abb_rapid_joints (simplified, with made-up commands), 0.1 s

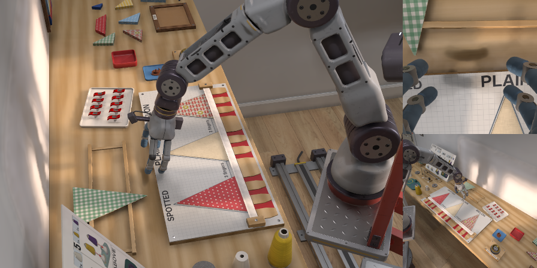R joints -17 24 110 6 32 72, 842 182 73, 22 13 -97, 51 -86 0, 87, tips 18 -54 147, 18 49 147, -18 49 147, -18 -49 147. Torso joints 345. Base. Camera 364 1131 1074, 25 -71 -66, -94 -34 1
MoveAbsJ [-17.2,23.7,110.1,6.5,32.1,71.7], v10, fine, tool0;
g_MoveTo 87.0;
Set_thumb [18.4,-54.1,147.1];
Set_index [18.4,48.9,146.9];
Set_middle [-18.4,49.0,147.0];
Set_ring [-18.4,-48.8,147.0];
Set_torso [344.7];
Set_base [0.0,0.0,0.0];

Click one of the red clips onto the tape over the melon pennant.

MoveAbsJ [-11.7,25.4,108.1,12.0,28.5,62.6], v400, fine, tool0;
g_MoveTo 70.7;
Set_thumb [18.4,-46.1,147.1];
Set_index [18.4,37.9,146.9];
Set_middle [-18.4,38.0,147.0];
Set_ring [-18.4,-37.8,147.0];
